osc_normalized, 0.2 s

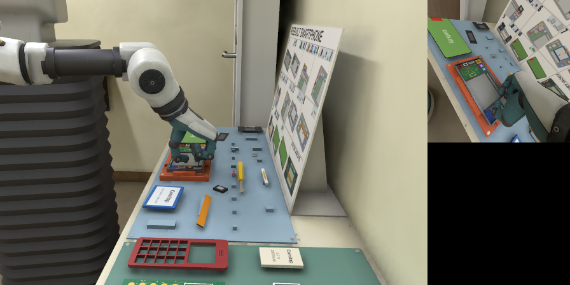R 403 -425 843, -12 9 -99, 94 32 -8, 4, tips 18 33 107, 18 61 108, 7 43 74, -10 40 66, -22 39 60. Base. Camera 361 -1104 1132, 12 93 -34, 99 -13 0

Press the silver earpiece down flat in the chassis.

[-0.002, 0.149, -0.002, -0.042, 0.009, -0.145, 0.92, 0.000, 0.000, 0.000, 0.000, 0.000, 0.000, 0.000, 0.000, 0.000, 0.000, 0.000, 0.000, 0.000, 0.000, 0.000, 0.000, 0.000, 0.000]
